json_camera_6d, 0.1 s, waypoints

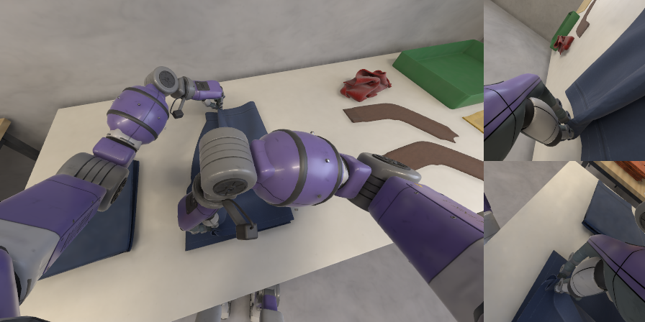R -63 139 388, 26 46 85, -94 33 11, 0, tips 19 48 124, 22 63 126, 3 51 125, -13 51 122. L -88 -207 643, 14 15 98, -92 38 7, 0, tips 15 -38 125, 21 -52 126, 3 -47 126, -12 -47 122. Base. Head 5 58. Camera 489, 0 -53 -85
{"right": {"position": [-0.063, 0.139, 0.388], "rotation": [0.227, 0.823, -0.521, -0.938, 0.329, 0.111], "gripper": 0.000, "thumb": [0.019, 0.048, 0.124], "index": [0.022, 0.063, 0.126], "middle": [0.003, 0.051, 0.125], "ring": [-0.013, 0.051, 0.122]}, "left": {"position": [-0.088, -0.207, 0.643], "rotation": [0.364, 0.913, -0.185, -0.921, 0.382, 0.070], "gripper": 0.000, "thumb": [0.015, -0.038, 0.125], "index": [0.021, -0.052, 0.126], "middle": [0.003, -0.047, 0.126], "ring": [-0.012, -0.047, 0.122]}, "base": [0.000, 0.000, 0.000], "head": [0.088, 1.012]}

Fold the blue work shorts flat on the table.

{"right": {"position": [-0.084, 0.162, 0.410], "rotation": [0.228, 0.825, -0.517, -0.927, 0.345, 0.143], "gripper": 0.000, "thumb": [0.021, 0.086, 0.101], "index": [0.020, 0.037, 0.115], "middle": [0.005, 0.040, 0.119], "ring": [-0.013, 0.051, 0.122]}, "left": {"position": [-0.101, -0.196, 0.653], "rotation": [0.394, 0.901, -0.185, -0.894, 0.422, 0.152], "gripper": 0.000, "thumb": [0.021, -0.081, 0.101], "index": [0.018, -0.024, 0.112], "middle": [0.006, -0.035, 0.118], "ring": [-0.012, -0.047, 0.122]}, "base": [0.000, 0.001, 0.001], "head": [0.105, 1.005]}
